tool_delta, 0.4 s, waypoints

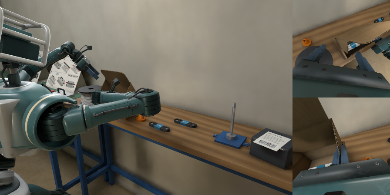R -96 358 1077, 63 27 73, 75 3 -66, 2. L -293 259 1207, 64 76 11, 17 0 -98, 95. Base. Camera 463, -1 32 95, 100 3 0

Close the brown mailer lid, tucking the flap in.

R500500500500500500498 L542474494480492527500 B500500500
